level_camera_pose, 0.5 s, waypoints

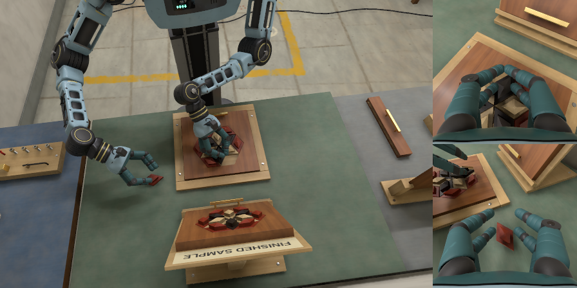R -245 770 329, 79 58 -22, -27 0 -96, 32, tips 19 -24 131, 19 24 131, -19 24 131, -19 -24 131. L -17 775 402, 44 69 -57, -80 1 -60, 0, tips 19 5 130, 19 -8 131, -19 -19 131, -19 18 131. Base. Camera 1653, -4 87 49, 100 4 0
R439693332579558478473500404032t500500500i500500500m500500500r500500500 L496694351544569443420501440000t500500500i500500500m500500500r500500500 B500500500

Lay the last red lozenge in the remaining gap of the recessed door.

R439699332579558478473500404030t500502500i500497500m500497500r500502500 L496695351536570438421488440000t500497500i500504498m500506498r500494498
